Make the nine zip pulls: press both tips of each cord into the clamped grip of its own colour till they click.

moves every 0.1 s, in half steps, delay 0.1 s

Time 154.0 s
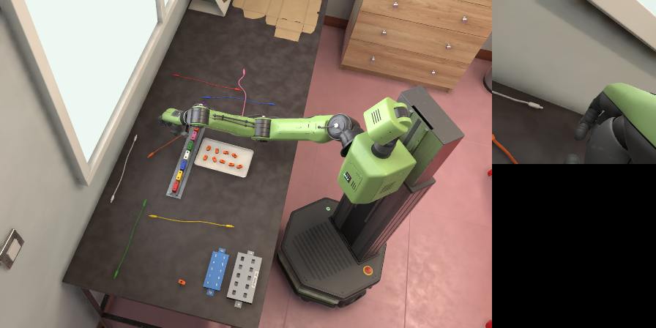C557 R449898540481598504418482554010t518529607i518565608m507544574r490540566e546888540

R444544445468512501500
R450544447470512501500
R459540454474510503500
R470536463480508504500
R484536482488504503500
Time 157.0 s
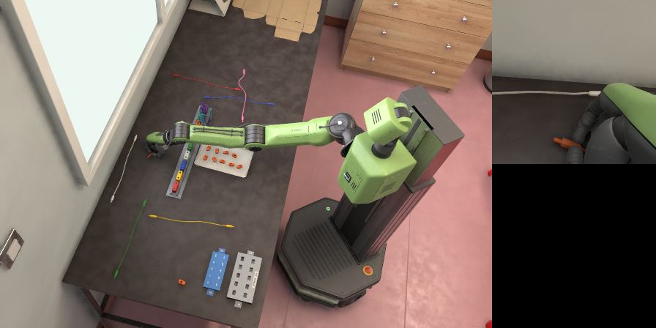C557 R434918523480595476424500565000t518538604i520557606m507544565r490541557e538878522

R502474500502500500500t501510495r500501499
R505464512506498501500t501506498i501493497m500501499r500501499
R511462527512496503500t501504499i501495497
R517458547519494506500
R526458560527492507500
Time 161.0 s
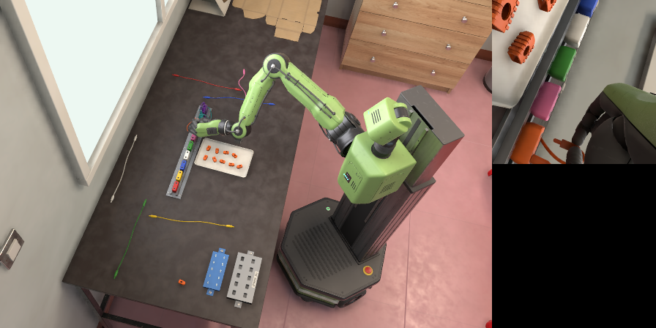C557 R476898554445531578418499442000t518538606i519556608m507545563r490543555e554825568

R500500500500500500500
hold
hold
R502500500
hold
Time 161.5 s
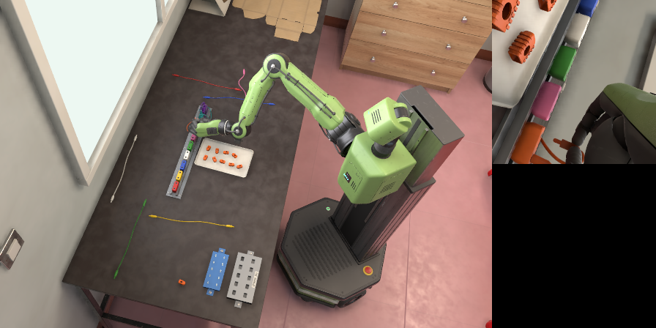C557 R476898554445531578418499442000t518538606i519556608m507545563r490543555e554825568

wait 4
R500500500
R500504500498500498500t501508496i502492495
R500508500496498496500t501509495i502491494
R502512500i502490494
R502516498
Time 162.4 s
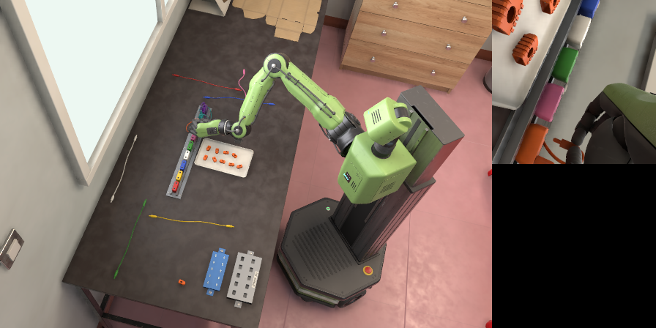C557 R477899554445533577419499442000t518538606i519556608m507545563r490543555e554826569

R500514498500500500500
R500510500
R502508500500500500500
R502508498
Rt502512494i503488492
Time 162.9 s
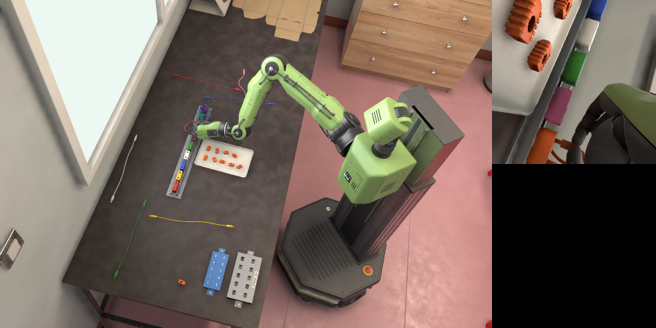C557 R477902554445533577418499442000t518538606i519556608m507545563r490543555e552825566

R500504500t502514493i503487491
Rt503516491i504485489
Rt503517489i504483487
Rt504522485i505479483
R500504500t505527479i507475477
R500506500t505528478i507474476
R500510500500500500500
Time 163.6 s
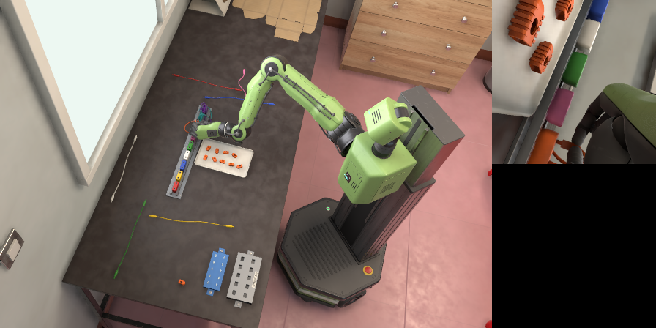C557 R477902554445533577418500442000t517538606i519556608m507545563r490543555e551825565

R500512502
R500512502
R500516502500502500500
R502518502
R502518502
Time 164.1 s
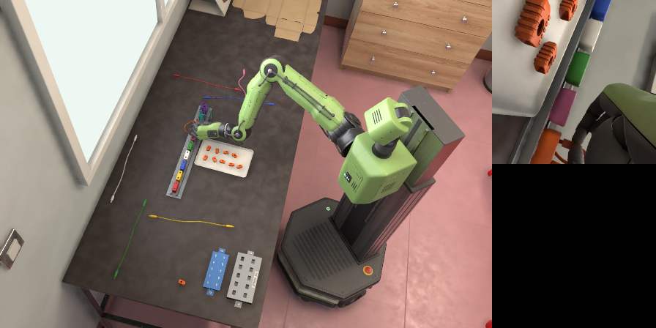C557 R477903554446533578418499443000t517540605i518557608m507545563r490543555e550826563

R502514502500500498500t506526479i507472474
R502514502
hold
R500516500
hold
